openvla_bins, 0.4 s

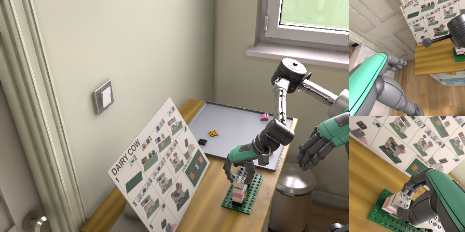R 202 198 1150, 6 84 54, -91 -18 38, 27, tips 15 23 124, 23 65 125, 6 65 125, -10 42 56, -22 42 52. L 355 99 854, 5 84 54, 100 -5 -1, 96, tips 15 12 123, 21 -106 124, 4 -106 125, -13 -107 122, -28 -104 102. Base. Camera 909, -5 -84 -54

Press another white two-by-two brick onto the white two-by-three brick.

129 131 130 128 128 128 32 128 130 127 128 128 128 128 128 128 128 128 128 128 128 128 128 128 128 128 128 128 255 128 128 128 128 128 128 128 128 128 128 128 128 128 128 128 128 128 128
